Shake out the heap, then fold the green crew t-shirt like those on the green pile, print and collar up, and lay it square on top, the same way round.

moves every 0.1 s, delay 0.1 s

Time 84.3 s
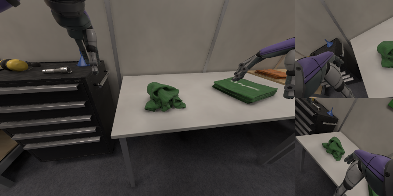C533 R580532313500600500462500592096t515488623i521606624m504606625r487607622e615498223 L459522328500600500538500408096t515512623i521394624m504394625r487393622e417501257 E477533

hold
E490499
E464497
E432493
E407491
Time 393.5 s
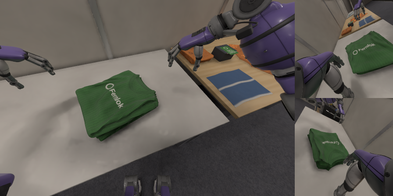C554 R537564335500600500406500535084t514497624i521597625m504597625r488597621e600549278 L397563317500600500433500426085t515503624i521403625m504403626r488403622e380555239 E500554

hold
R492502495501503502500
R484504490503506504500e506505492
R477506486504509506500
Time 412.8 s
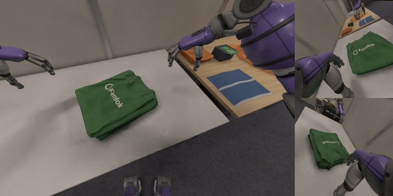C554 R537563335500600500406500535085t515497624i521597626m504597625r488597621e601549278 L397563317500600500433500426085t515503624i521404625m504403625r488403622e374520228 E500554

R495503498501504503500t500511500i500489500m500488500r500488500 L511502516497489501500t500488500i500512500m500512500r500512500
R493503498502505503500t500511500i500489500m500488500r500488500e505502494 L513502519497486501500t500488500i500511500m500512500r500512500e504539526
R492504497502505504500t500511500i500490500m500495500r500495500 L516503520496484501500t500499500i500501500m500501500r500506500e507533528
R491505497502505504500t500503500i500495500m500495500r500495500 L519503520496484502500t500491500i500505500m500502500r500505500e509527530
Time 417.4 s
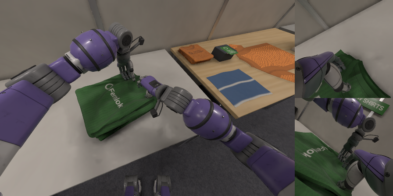C554 R495596328473588540449452572044t515518624i521577625m504577625r488578622e584588258 L477596353526589463551455427046t515484624i521423626m504423625r488423622e429550295 E500554

R502501499 L498500507m500499501
R502501499 L498500507
R502500500 L499501506
R502500500 L499501505
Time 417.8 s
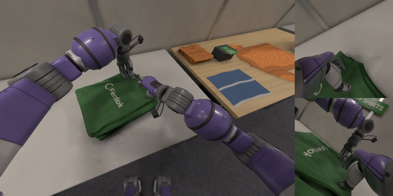C554 R496596328473588540449452572044t515518624i521577625m504577625r488578622e585588258 L476596356526589463551455427045t515484624i521423626m504423625r488423622e430550296 E500554

Rt500498500
L499500501
hold
hold
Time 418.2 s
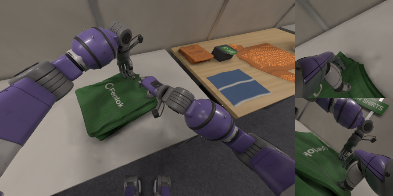C554 R496596328473588540449452572044t515517624i521577625m504577625r488578622e585588257 L476596357526589463552455427045t515484624i521423626m504424625r488423622e431549296 E500554

Lm500498500
Rt499498501
hold
R500496500e502497503 L501496500m500497500
R500489500e502495506 L501489499
R501483499e502494508 L502483498
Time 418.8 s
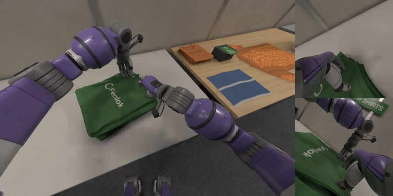C554 R496595328473588539449452572045t515516625i521577625m504577625r488578622e585588258 L476595356526589463552455427046t515484624i521423626m504422625r488423622e431549296 E500554

R503480498t500500499e503494508 L500480499m500501500
R503485498t500501499e503495506 L499484499m500502500
R502492500
hold
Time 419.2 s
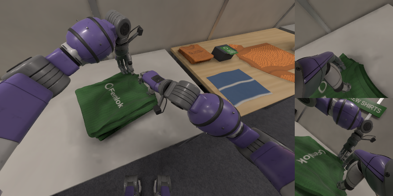C554 R497588327473588540449452572045t515516624i521577625m504577625r488578622e586585261 L476588356526589463551455427046t515484624i521423626m504423625r488423622e430546297 E500554

R500500500
hold
R503495498499499500500t500494500i500506500m500506500r500506500 L496494501501501500500t500505500i500494500m500494500r500494500
R510486496497497498500t500489500i500511500m500511500r500511500 L489485502502502502500t500511500i500489500m500489500r500489500
R517477495496495496500t500484500i500516500m500516500r500516500 L480477502504503503500t500516500i500485500m500484500r500484500
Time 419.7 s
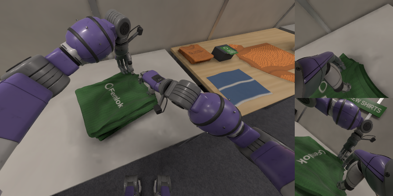C554 R498587327473588538448453572051t515514624i521580625m504580625r488581622e589582262 L475587356526590464551456426052t515486625i521419626m504420625r488419622e429545296 E500554

R523471495494492495500t500483500i500514500m500517500r500517500 L473471501506504504500t500517500i500484500m500483500r500483500
R524473496493491494500i500511500r500511500 L468473497507507504500m500489500e470486490
R524478501493491494500 L466479491507512503500
R522484505494492494500 L464485487506515502500
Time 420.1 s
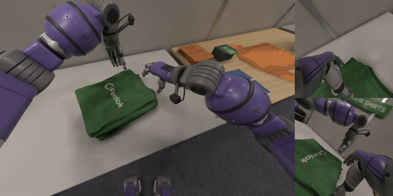C554 R506577325475592529439462569086t515496624i521597626m504598626r488599622e596572266 L465577356519593470548464420087t515504625i521402626m504402625r488401622e421541294 E500554

R520487506495492495500 L462488485506516502500
R520489507495492495500 L461489483506516502500
R520491507495492495500 L461492482506516501500
R519491507495492494500 L460492483506516501500
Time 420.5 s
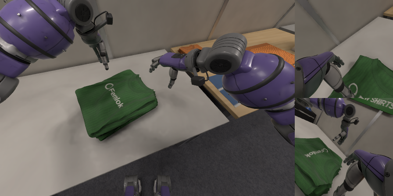C554 R517571327481596518427474563090t515494624i521599626m504599625r488600622e603560269 L447571349508597477527475407089t515506625i521401626m504401625r488400622e400540281 E500554

R517492506495492494500 L460493483506516502500
R515494506496492495500 L464494483505516502500
R515495506496492495500 L465495483505516501500
R513495505496494496500 L468495484505516500500
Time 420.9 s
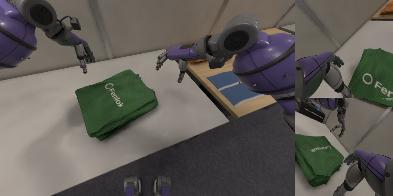C554 R524568329487599510418484555090t515494624i521599626m504599625r488600622e604555271 L430568342501599484503484401089t515506625i521401626m504401625r488400622e386538265 E500554

R512495505497495496500 L470496484503516499500
R512495505499495497500 L470496482503517499500
R511496505499495497500 L472496482503517499500
R510497505498495497500 L473496481503517499500
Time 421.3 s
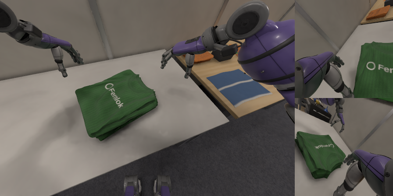C554 R529566331491599506413489549090t515494624i521599626m504599625r488600622e604553273 L418566336499599490482490402089t515506625i521401626m504401625r488400622e380536254 E500554

R510497505498495497500 L474496480503517498500
R509497504499496497500 L476497479502517498500
R509497504499496497500 L476497478502517499500
R507497504499495497500 L478498478503517499500
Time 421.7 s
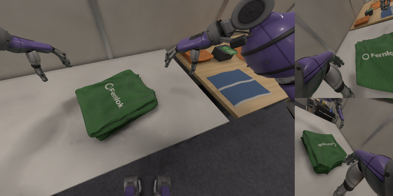C554 R534565333495600503410494543090t515494624i521599626m504599625r488600622e603551274 L407565328499600495458495410089t515506625i521401626m504401625r488400622e375532240 E500554

R507498505498495496500 L479498478503517499500
R505499504498496497500 L483499480502515499500
R503499503499497498500 L488500486501511499500
L492500491501507499500
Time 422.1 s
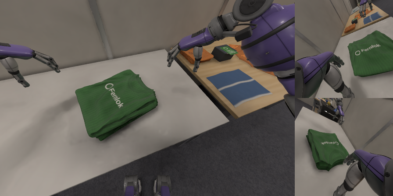C554 R536564334499600500407499537090t515494624i521599626m504599625r488600622e601549277 L399564319500600499437499422089t515506625i521401626m504401625r488400622e374526230 E500554

hold
hold
hold
hold
